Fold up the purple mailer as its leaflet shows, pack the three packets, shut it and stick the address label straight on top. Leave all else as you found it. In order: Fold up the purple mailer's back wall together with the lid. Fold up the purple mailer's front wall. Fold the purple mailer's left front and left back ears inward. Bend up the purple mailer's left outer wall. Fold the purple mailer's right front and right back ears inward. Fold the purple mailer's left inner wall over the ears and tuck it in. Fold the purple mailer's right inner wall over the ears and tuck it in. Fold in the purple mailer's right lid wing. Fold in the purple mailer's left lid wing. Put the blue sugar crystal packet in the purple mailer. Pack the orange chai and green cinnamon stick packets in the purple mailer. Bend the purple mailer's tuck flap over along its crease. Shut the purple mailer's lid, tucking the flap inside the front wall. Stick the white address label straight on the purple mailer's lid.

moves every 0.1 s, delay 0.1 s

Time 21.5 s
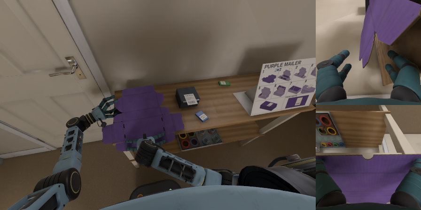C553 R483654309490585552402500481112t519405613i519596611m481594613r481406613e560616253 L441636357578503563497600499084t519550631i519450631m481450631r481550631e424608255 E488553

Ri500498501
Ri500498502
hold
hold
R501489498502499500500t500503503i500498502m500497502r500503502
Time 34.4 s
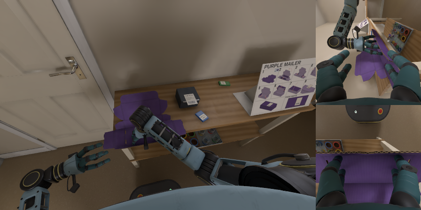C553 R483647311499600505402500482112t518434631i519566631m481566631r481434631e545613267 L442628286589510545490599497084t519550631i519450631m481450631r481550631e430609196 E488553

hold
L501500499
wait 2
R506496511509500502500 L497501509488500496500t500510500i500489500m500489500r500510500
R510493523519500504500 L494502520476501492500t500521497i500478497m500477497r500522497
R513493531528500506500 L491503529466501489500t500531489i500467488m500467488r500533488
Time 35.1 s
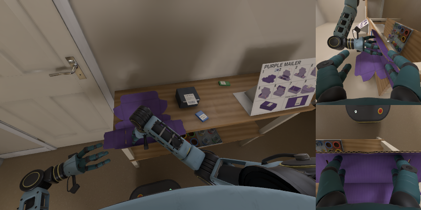C553 R484647312499600507402500482112t518434631i519566631m481566631r481434631e545613268 L442628287589511545491599495088t519552631i519448631m481449631r481552631e430609196 E488553

R513496531532500506500 L490503532462501488500t500526488i500473488m500473488r500527488
R511502524527500505500e530504490 L490503531461500488500
R508507516519499504500 L491503529461500488500
R504512508510499502500 L493505525461499489500
R502514504505500501500 L496508521461499490500
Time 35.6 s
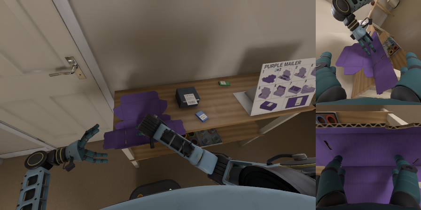C553 R488646324492590542402500481112t518434631i519566631m481566631r481434631e557614265 L438630299592517536506584446112t519585619i519416620m481416620r481584620e418611209 E488553

R501512501 L499510518460498491500
L501511516460498492500
L501512516460498492500
L502512516461498493500
L505513516464498493500
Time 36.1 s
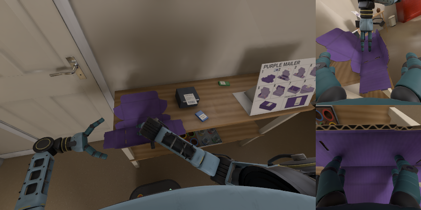C553 R488647326491588546402499482112t517433631i519566631m481566631r481434631e559615265 L437634307594522526516541410112t519585619i519415619m481415619r481585619e411610222 E488553

Rt502502501 L509513515469498495500
L518515512478499496500
Rt503502501 L524515510
L521512507
hold
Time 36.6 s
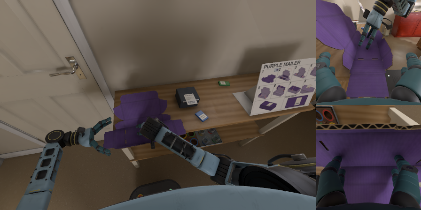C553 R488647326491588546402500482112t517433631i519566631m481566631r481434631e558615265 L442640312595524518519502402112t519585619i519415619m481415619r481585619e411610231 E488553

hold
Rt503503501i500500501
L500500500499500500500
hold
L500500501
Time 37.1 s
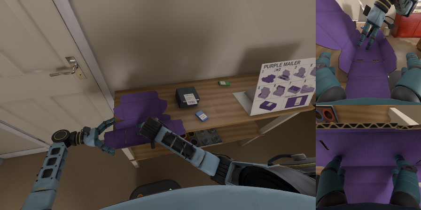C553 R488647326491588546402500481112t518434631i519566631m481566631r481434631e558615265 L444641313595524518519501402112t519585619i519415619m481415619r481585619e412611231 E488553

hold
L501500501t500488508i500512508m500512507r500489507
Rt503503501i500499500 L502500501
L504500502m500511507r500490507
L504500502t500487506i500511506m500509505r500489506
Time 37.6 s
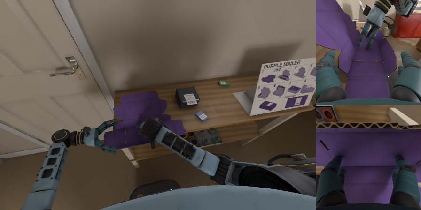C553 R488647326491588546402500481112t518434631i519567631m481566631r481434631e558615265 L445641313595524518519500402112t519575626i519423625m481423624r481577625e412611231 E488553

L505500502t500487504i500514505m500499499r500486505
L505500502t500488503i500514504r500498501
Ri500498501 L505500502t500488501i500511502m500497498
L505500502t500487500i500514500
L504500502t500487500i500513500
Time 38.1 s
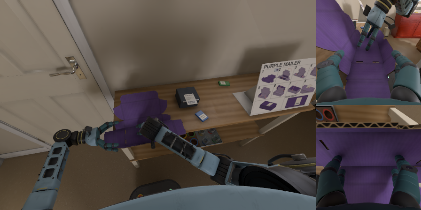C553 R488647326491588546402500481112t519433631i519567631m481566631r481434631e558615265 L446641313595524518519500402101t519557631i519440631m481423624r481572628e413611231 E488553

L505500502t500488500i500512500
L505500502t500487500i500512500
Rt503504502 L505500502t500489500i500513500
L504501502t500495500i500511500
Lt500497500i500505500
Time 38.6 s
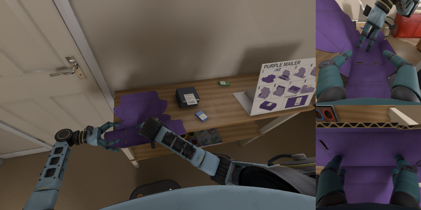C553 R488647326491588546402500481112t519433631i519566631m481566631r481434631e559615265 L448641313595524518519500402063t519538631i519459631m481422624r481574627e413611232 E488553

Ri500498501 Li500501500r500496502
L502500501t500494500i500507500m500509505r500488505
L502500501
Rt502505501i500497501 Lt500494499i500509499m500511505r500488504
Lt500492499i500510499m500513506r500487505
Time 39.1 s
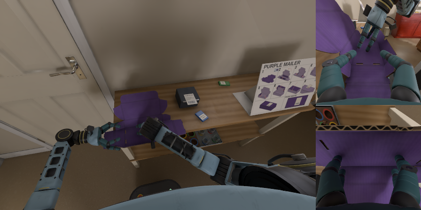C553 R488647326491588546402500481112t519433631i519567631m481566631r481434631e558615266 L448641314595524518519500402050t519533631i519467631m481427627r481566630e414611232 E488553

Lt500491498i500511498m500513505r500487504
Lt500492499i500510498m500514505r500486504
Lt500491499i500512498m500516506r500483502
Lt500492499i500511498m500516505r500482501
Ri500496502 L504501501t500492498i500510497m500517504r500482500
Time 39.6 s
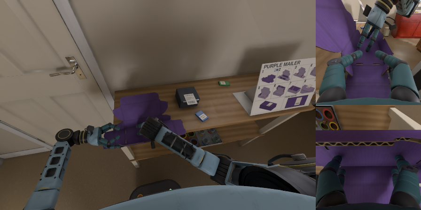C553 R488647326491588546402500481112t519434630i519567631m481566631r481434631e559615265 L448641314595524518519500402023t519520629i519481629m481441633r481554634e414611232 E488553

L510501503t500511503i500482503m500502499r500495498
Rt502505503 L517500504t500519503i500478503m500520496r500485496
L522500505m500523494r500485495
L525500506t500510500m500526493r500484496
L526501506500500500500m500522493r500487497
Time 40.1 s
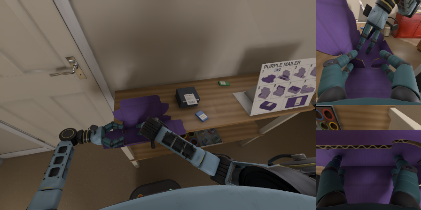C553 R488647326491588546402500481112t519433631i519566631m481566631r481434631e559615265 L453641315595524518519500402051t519534631i519467631m481459631r481538630e415612232 E488553

Rt502506502 L526501506
L524501505r500497500
Rt503506502i500496502 L521501504m500500501r500501501
L514500503m500497503r500503502
Lm500494504r500505502
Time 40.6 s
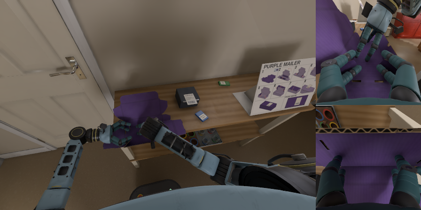C553 R488647326491588546402500481112t518434631i519567631m481566631r481434631e558615265 L462641316595524518519500402056t519536631i519464631m481476626r481528628e419613232 E488553

Ri500495502 Lm500492504r500506502
Rt503506501i500495501 L495500500m500492503r500506502
L480500497m500492503r500506501
L465499494m500492502r500505501
Ri500494502 L455498492m500493501r500505500
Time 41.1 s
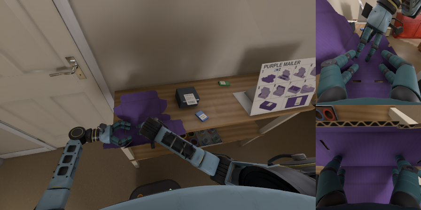C553 R488647326491588546402500481112t519434631i519567630m481566631r481434631e558615265 L460641316595524518519500402056t519536631i519464631m481467631r481534631e419613232 E488553

L458498492m500495501
Ri500493503 L472499495m500498500r500501500
Rt502506503 Lm500501500r500499500
L496500500
Rt502507503i500493503 Lm500502500
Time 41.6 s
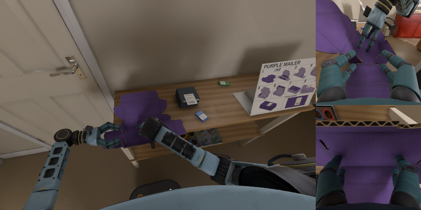C553 R488647326491588546402500481112t519433631i519567630m481566631r481434631e559615265 L447640313595524518519500402056t519536631i519464631m481462631r481537631e413611231 E488553

Lr500499500
Ri500493503
hold
L500501502
Ri500492503 L500501503
hold
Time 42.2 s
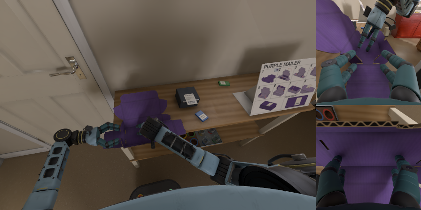C553 R488647326491588546402500481112t519434631i519567631m481566631r481434631e558615265 L447640313595524518519500402056t519536631i519464631m481464631r481537631e413611231 E488553

hold
hold
L486492491503500503500t500496500i500503500m500503500r500496500
L474485482506500506500t500488500i500512500m500512500r500488500
Rt502508503i500491503 L473487477515500513500t500488500m500512500r500488500
L481494477523501519500t500489500i500512500m500512500r500488500
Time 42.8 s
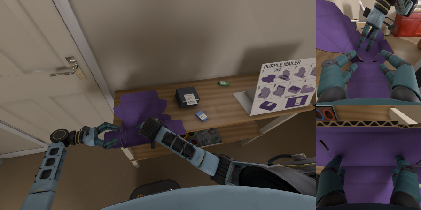C553 R488647326491588546402500481112t519434631i519567631m481566631r481434631e558615265 L443639311595526519519503402049t519532631i519467631m481467632r481533631e411610229 E488553

L491501479530501524500t500494499i500509499m500509498r500491498
L496505480533502527500t500497500i500504500m500504500r500496500
L499507480534502529500t500493498i500509497m500511497r500490497
L500508480535502529500t500487496i500518494m500520493r500481494
L500509480535501529500t500501501i500499501m500499501r500501501
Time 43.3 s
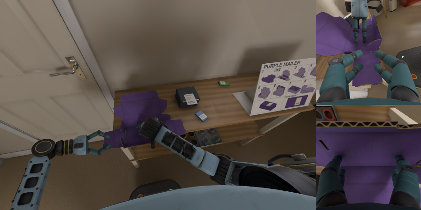C553 R488647326491588546402500481112t518433631i519567631m481566631r481434631e558615266 L438639303583545533510546412024t519520631i519480630m481480631r481520630e410608211 E488553

L500509480535501529500t500505502m500493502
L499509480535501530500
L499509480535501530500
Ri500491504 L499509481535501530500
Rt503509503i500490504 L499511481534501530500
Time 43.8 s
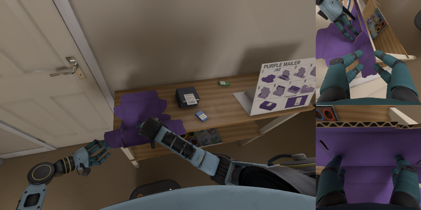C553 R488647326491588546402500481112t518433631i519567631m481566631r481434631e558615266 L437642295563552557482582445024t519520631i519480631m481480631r481520631e420603190 E488553

L499513482533501528500e545484471
L499518484530501526500
L499528489522501520500
Ri500490503 L500538496513501515500
L500541503
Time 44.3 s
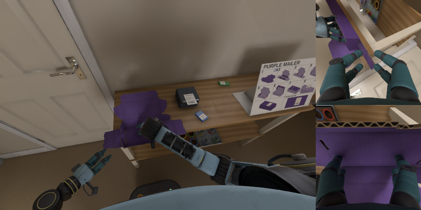C553 R488647326491588546402500481112t518434631i519567631m481566631r481434631e558615266 L436648288546542579449585485025t519521631i519479631m481479631r481521631e437598179 E488553

Ri500489503 L500538510501500505500
L498526518500500503500
L496515523
L497506519
hold
